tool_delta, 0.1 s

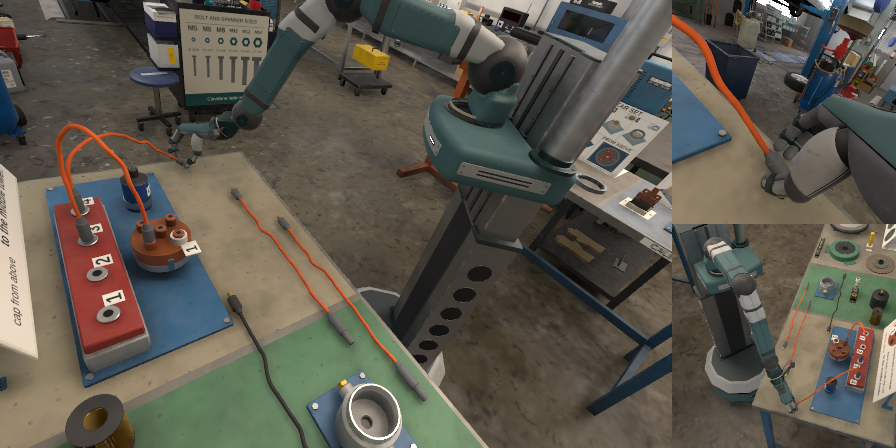R -317 553 837, -34 91 -24, -85 -18 50, 29, tips 15 25 124, 22 69 125, 4 69 125. Base. Camera 1403, 13 63 76, 98 -21 0

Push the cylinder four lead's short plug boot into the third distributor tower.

R500500501500500500501t500499500i501501500m500501500 B500500500
